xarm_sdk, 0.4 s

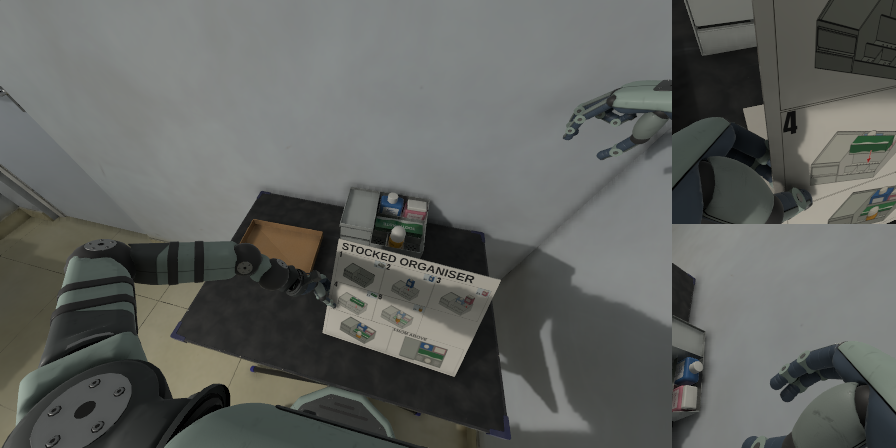R 556 -291 1271, 24 7 -97, 61 77 21, 40, tips 12 13 105, 20 66 106, 6 65 105, -8 34 55. L 380 81 840, -36 -69 -63, -87 2 48, 0, tips 13 -31 104, 19 -42 104, 5 -41 105, -8 -35 48. Base. Head 13 51. Camera 128 17 1503, 61 14 -78, 22 -97 0
right.set_servo_cartesian([555.8, -290.9, 1271.4, 167.6, 8.2, 139.9])
right.set_gripper_position(423)
right.move_thumb(12.0, 12.9, 104.7)
right.move_index(20.1, 65.7, 105.7)
right.move_middle(5.6, 65.5, 105.3)
right.move_ring(-8.3, 33.7, 55.1)
left.set_servo_cartesian([380.2, 81.2, 840.4, 142.4, -37.4, -66.2])
left.set_gripper_position(0)
left.move_thumb(12.6, -31.2, 103.7)
left.move_index(18.8, -41.7, 103.9)
left.move_middle(5.5, -41.5, 105.1)
left.move_ring(-8.1, -34.8, 48.2)
base.move(0.0, 0.0, 0.0)
head.move(12.9, 51.3)

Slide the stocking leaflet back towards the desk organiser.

right.set_servo_cartesian([556.0, -291.1, 1271.2, 167.6, 8.2, 139.9])
right.set_gripper_position(428)
right.move_thumb(12.1, 12.4, 104.6)
right.move_index(20.0, 66.4, 105.6)
right.move_middle(5.5, 65.4, 105.2)
right.move_ring(-8.3, 33.7, 55.2)
left.set_servo_cartesian([380.5, 86.9, 840.3, 142.3, -37.4, -66.8])
left.move_thumb(14.9, -50.1, 95.1)
left.move_index(17.1, -35.1, 100.7)
left.move_middle(3.7, -29.7, 98.2)
left.move_ring(-9.1, -35.8, 47.2)
base.move(0.0, -0.1, 0.0)
